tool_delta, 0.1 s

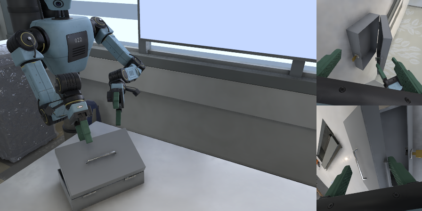R -238 494 752, 33 80 -50, -43 60 68, 75. L -164 504 963, 7 45 -89, 4 -89 -45, 110. Camera 653, 0 43 90, 100 -1 0

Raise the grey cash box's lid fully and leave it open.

R499456490500500500481 L500500500500500500501
